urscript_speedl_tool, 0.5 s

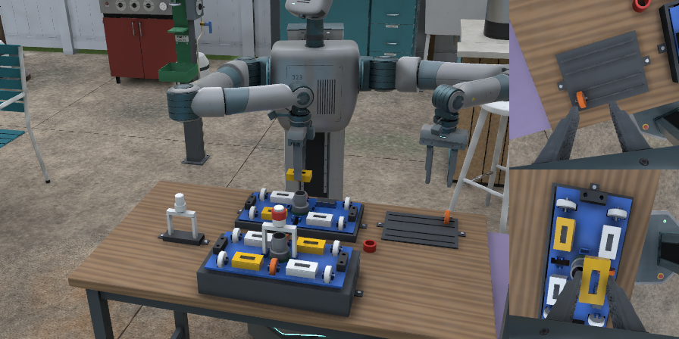R 111 844 1711, -1 100 0, 26 0 97, 40. L 522 840 1621, -1 100 0, -91 -1 42, 52. Base. Camera 994, -2 44 90, 100 4 0

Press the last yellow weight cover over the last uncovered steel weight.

speedl(in_tool([-0.128, 0.037, 0.077, 0.00, 0.01, 0.04]), a=5) # right
rq_move(255) # right
speedl(in_tool([-0.010, -0.039, 0.108, -0.01, 0.01, -0.19]), a=5) # left
rq_move(152) # left
set_base([0.000, 0.000, 0.000])
